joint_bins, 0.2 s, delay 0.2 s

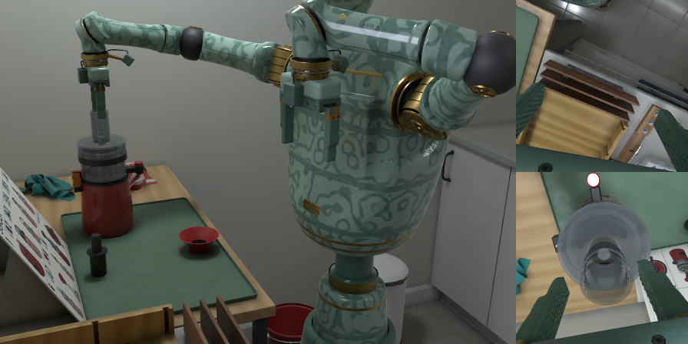R joints 110 70 -96 77 137 -125 61, 456 -519 344, 1 1 -100, 18 98 1, 70. L joints 137 53 -106 119 161 -117 103, 344 229 434, 0 0 -100, 0 100 0, 110. Torso joints 440. Base. Camera 1003 1070 775, -52 -78 -35, -84 55 1

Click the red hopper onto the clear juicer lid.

138 134 124 151 141 120 151 161 128 128 128 128 128 128 128 255 128 128 128 128
